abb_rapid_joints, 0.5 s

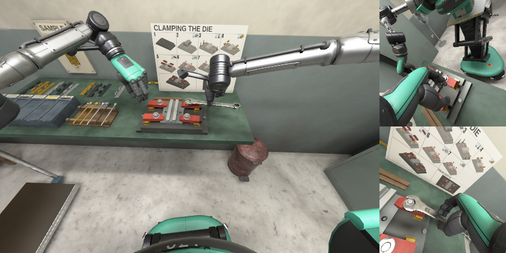R joints 122 37 -121 110 60 -70 99, 557 -134 87, 6 -2 -100, 94 -33 6, 14, tips 14 32 124, 24 61 125, 7 61 125, -10 43 56, -22 42 51. L joints 98 28 -83 53 122 -103 -99, 556 151 132, 1 -1 -100, 63 78 0, 27, tips 15 -26 124, 23 -67 126, 6 -68 125, -10 -40 66, -21 -39 59. Torso joints 231. Base. Camera 144 -8 428, 64 -7 -76, -9 -100 1
T_ROB_R: MoveAbsJ [122.0,37.3,-121.0,109.6,59.9,-70.3,99.5], vmax, fine, tool0;
T_ROB_R: g_MoveTo 14.4;
T_ROB_R: Set_thumb [14.3,32.0,124.0];
T_ROB_R: Set_index [23.6,61.2,125.3];
T_ROB_R: Set_middle [6.7,61.4,125.0];
T_ROB_R: Set_ring [-10.1,42.7,55.7];
T_ROB_R: Set_little [-21.8,41.7,50.8];
T_ROB_L: MoveAbsJ [97.5,28.1,-82.7,52.9,122.2,-102.7,-98.8], vmax, fine, tool0;
T_ROB_L: g_MoveTo 26.5;
T_ROB_L: Set_thumb [15.1,-26.1,124.4];
T_ROB_L: Set_index [23.4,-67.5,125.7];
T_ROB_L: Set_middle [6.0,-67.9,125.1];
T_ROB_L: Set_ring [-9.7,-40.3,65.8];
T_ROB_L: Set_little [-21.2,-38.8,59.2];
Set_torso [230.9];
Set_base [0.0,0.0,0.0];

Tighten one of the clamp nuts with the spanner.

T_ROB_R: MoveAbsJ [119.8,26.9,-117.2,107.3,69.3,-90.1,124.1], vmax, fine, tool0;
T_ROB_R: g_MoveTo 0.0;
T_ROB_R: Set_thumb [18.3,55.2,115.5];
T_ROB_R: Set_index [21.3,48.5,120.7];
T_ROB_R: Set_middle [5.7,47.4,117.9];
T_ROB_R: Set_ring [-10.2,42.6,55.8];
T_ROB_R: Set_little [-21.4,41.7,50.8];
T_ROB_L: MoveAbsJ [97.4,28.3,-82.7,53.2,122.2,-102.6,-98.8], vmax, fine, tool0;
T_ROB_L: g_MoveTo 26.4;
T_ROB_L: Set_thumb [15.1,-26.2,124.4];
T_ROB_L: Set_index [23.4,-67.5,125.9];
T_ROB_L: Set_middle [6.1,-68.2,124.9];
T_ROB_L: Set_ring [-9.8,-40.3,65.3];
T_ROB_L: Set_little [-20.8,-39.3,58.4];
Set_torso [231.8];
